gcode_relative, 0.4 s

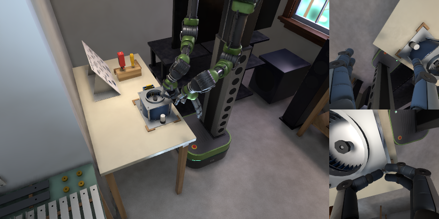R 404 136 943, -6 1 -100, -98 19 6, 2, tips 0 -10 129, 12 10 131, -12 8 130. L 402 342 1039, 0 -1 -100, 50 -86 1, 126, tips 0 75 146, 12 -74 146, -12 -74 147. Base. Camera 857 1047 1867, -29 -64 -71, -91 41 1

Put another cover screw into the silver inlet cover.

T1 G91 G1 X12.7 Y-14.2 Z25.2 A0.0 B0.0 C-1.5 S0.2
T2 G91 G1 X0.0 Y0.0 Z0.0 A0.0 B0.0 C0.0 S125.5
